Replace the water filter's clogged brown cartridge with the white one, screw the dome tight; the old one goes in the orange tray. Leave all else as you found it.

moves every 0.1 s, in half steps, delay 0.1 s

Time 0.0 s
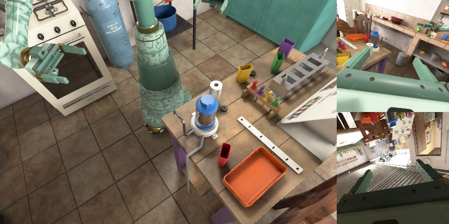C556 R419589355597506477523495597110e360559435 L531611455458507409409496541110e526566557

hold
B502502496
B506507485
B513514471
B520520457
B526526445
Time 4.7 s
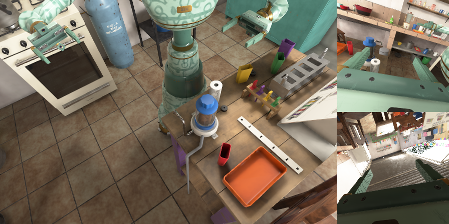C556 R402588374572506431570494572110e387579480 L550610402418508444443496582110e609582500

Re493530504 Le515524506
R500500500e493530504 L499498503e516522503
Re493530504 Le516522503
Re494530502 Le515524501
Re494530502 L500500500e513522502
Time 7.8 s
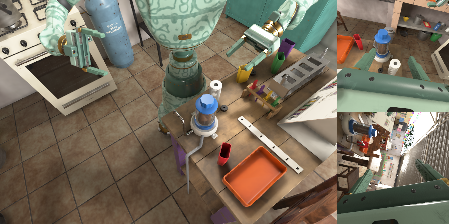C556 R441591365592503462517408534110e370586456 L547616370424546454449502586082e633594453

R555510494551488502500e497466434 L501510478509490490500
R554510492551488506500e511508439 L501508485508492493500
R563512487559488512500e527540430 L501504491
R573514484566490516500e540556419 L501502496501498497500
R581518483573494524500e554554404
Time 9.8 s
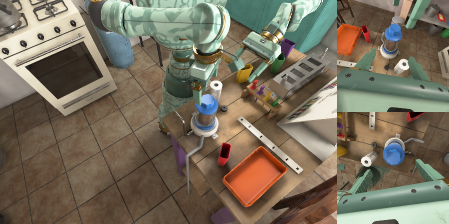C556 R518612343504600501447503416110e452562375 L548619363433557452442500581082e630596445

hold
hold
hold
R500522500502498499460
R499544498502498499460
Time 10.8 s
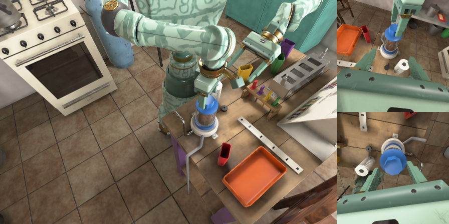C556 R519626342500600500443500418068e456569376 L548619363433557452442500581082e630596445

hold
hold
R500500500500500500460
R500500500500500500460
R499500503500500500460
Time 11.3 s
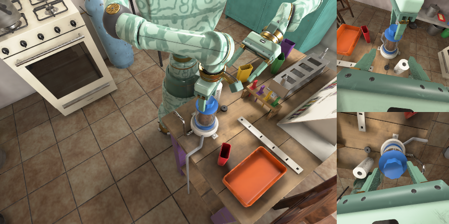C556 R519629342500600500443500418056e456571377 L548619363433557452442500581082e630596445

R501498504500500500490
R501498504500500500490
R501498504500500500490
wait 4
R501498504500454500500
R501498504500408500500
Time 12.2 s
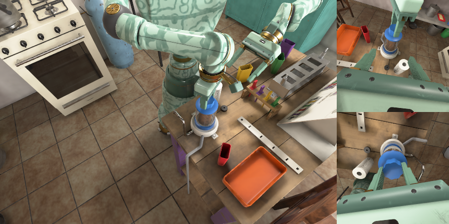C556 R519629342500600500443500418043e456571377 L548619363433557452442500581082e630596445

R501498504500386500500
R499498504500384500500
R499498504500386500500
R499498504500386500500
R499498504501386502500
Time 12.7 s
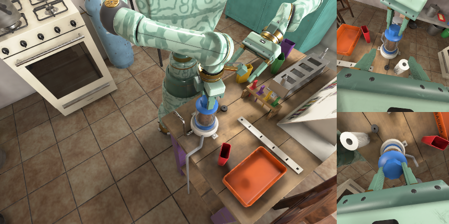C556 R519629342500600500532500405043e455566376 L548619363433557452442500581082e630596445

R499500504501386502500
R499500504501386502500
R499500504501386502500
R499500504501386502500e503492501
R499500504501386502500
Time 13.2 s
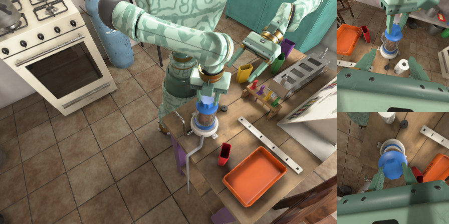C556 R519628342501600500598499479043e456562376 L548619363433557452442500581082e630596445

R499500504499386503500
R499500504499386503500
R497500505499386503500
R497500505499386503500
R497500505498386501500
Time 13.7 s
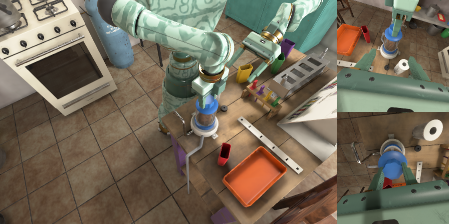C556 R519628342501600501568499573043e457559376 L548619363433557452442500581082e630596445

R497500505498388501500
R497500505498386501500
R497500505498386501500
R497500505498386501500
R497500505498386501500
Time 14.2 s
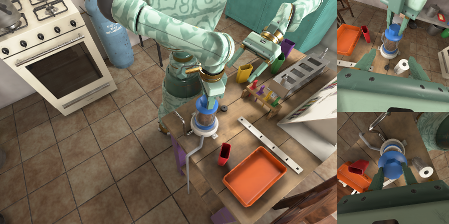C556 R519628342500600501472499596043e458556376 L548619363433557452442500581082e630596445

R497500505500386500500
R497500505500386500500
R497500505500386500500
R497500505500386500500e497500499
R499500504500386500500
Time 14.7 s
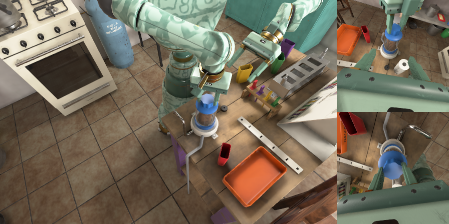C556 R519628342500600500403500525043e459554376 L548619363433557452442500581082e630596445

R499500504500394500500
R499500504500432500500
R499500504500474500500
R497500505500494500500
hold
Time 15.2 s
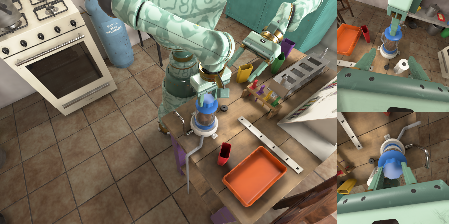C556 R519628342500600500410500456043e459554376 L548619363433557452442500581082e630596445

hold
R499498503
hold
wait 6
R499498503500502500513
R499500503500512500500
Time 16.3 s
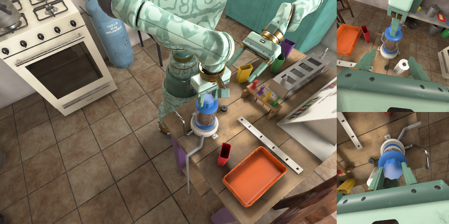C556 R519628342500600500410500455048e459554376 L548619363433557452442500581082e630596445

R499500503500530500500
R499500503500564500500
R501500502500596500500
R500500500500610500500
R500500500498612501500
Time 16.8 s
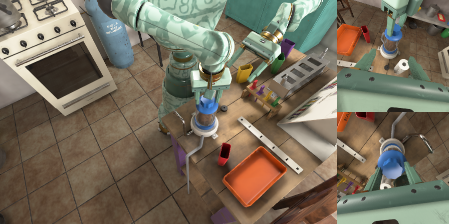C556 R519628342500600500400500508056e459554376 L548619363433557452442500581082e630596445

R500498500498614501500
R501498502499614498500
R500498500499614498500
R498500501500614500500
R500500500500614500500
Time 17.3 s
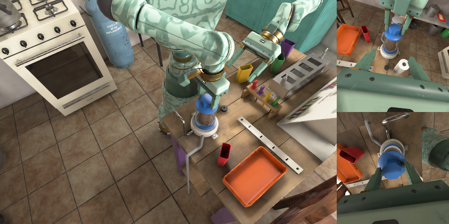C556 R519628342500600500457500590056e458556376 L548619363433557452442500581082e630596445

R501500502498614501500
R501498502498614501500
R500498500499614498500
R500498500499614498500
R498500501500614500500e496516499
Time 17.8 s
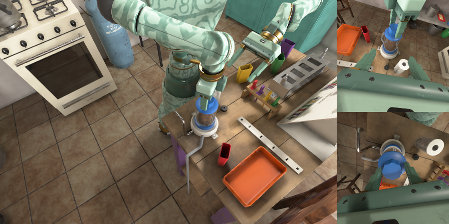C556 R519628342500600500556499583056e457558376 L548619363433557452442500581082e630596445

R500500500500614500500
R500500500498614501500
R500500500498614501500
R501498502500614500500
R499498503500614500500
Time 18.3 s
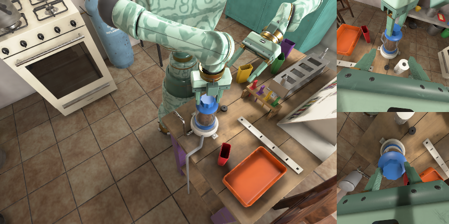C556 R519628342500600500600500492056e457561376 L548619363433557452442500581082e630596445

R500498500500614500500
R500500500500614500500
R500500500500604500460
R500500500500554500460
R501498502500496500460
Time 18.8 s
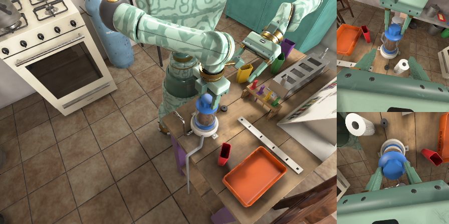C556 R519628342500600500550500413043e456564376 L548619363433557452442500581082e630596445

R501498502500440500490
R501498502500404500490
R501498502500388500490
R501498502500384500500
R501498502500386500500
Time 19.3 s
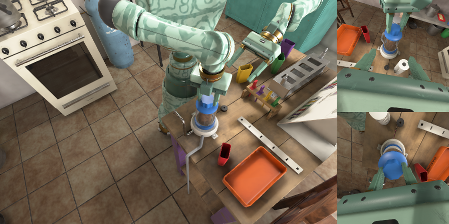C556 R519628342500600500594500465043e457562376 L548619363433557452442500581082e630596445

R501498502500386500500
R501498502500386500500
R501496502500386500500e502494499
R501496502500386500500
R501496502501386502500
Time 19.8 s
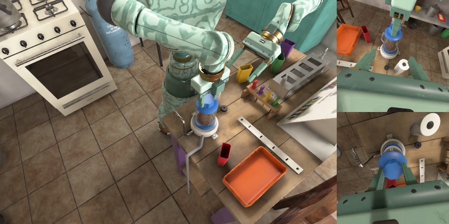C556 R519628342500600500577500564043e457559376 L548619363433557452442500581082e630596445

R501496502501386502500
R501496502501388502500
R501496502501386502500
R501496504501386502500
R501496504501386502500
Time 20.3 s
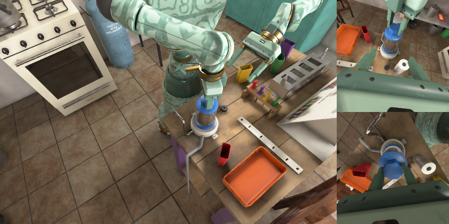C556 R519628342501600500483500599043e458556376 L548619363433557452442500581082e630596445

R501494504501386502500
R501494504501386502500
R501494504501386502500
R499494504501386502500
R499494504501386502500
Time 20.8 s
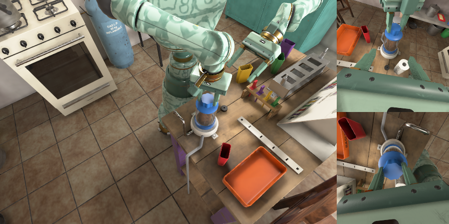C556 R519627341500600500406500535043e458554376 L548619363433557452442500581082e630596445

R499494504499386503500
R499494504499394503500
R499494504498434501500
R499494504498476501500
hold
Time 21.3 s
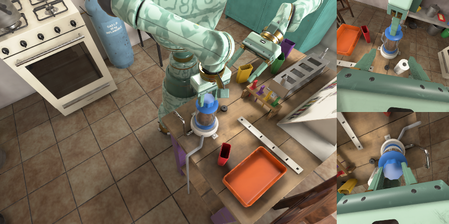C556 R519627341500600500410500456043e459553376 L548619363433557452442500581082e630596445

R499494504498500501500
hold
R499498503500500500500
hold
hold
hold
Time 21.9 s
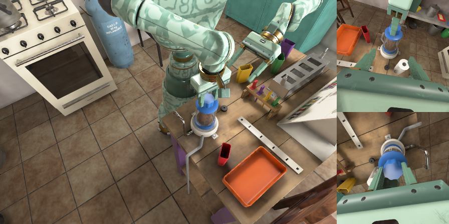C556 R519627341500600500411500455043e459553376 L548619363433557452442500581082e630596445

R499498503500500500500
hold
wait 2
R499498503500504500513
R499496503498516501500
R499494503498534501500
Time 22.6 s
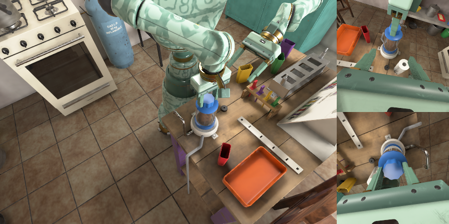C556 R519627342500600500410500456056e459553376 L548619363433557452442500581082e630596445

R498496501500566500500
R498498501500596500500
R500500500500612500500
R500500500500614500500
R500500500500614500500
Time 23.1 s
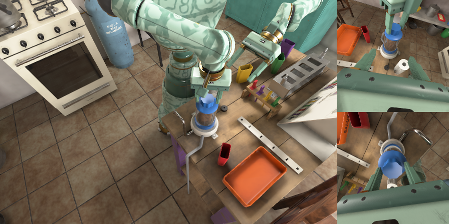C556 R519627342500600500404500529056e459553376 L548619363433557452442500581082e630596445

R500500500500612500500
R499500503498612501500
R499500503498614501500
R501500502499614498500
R500500500499614498500
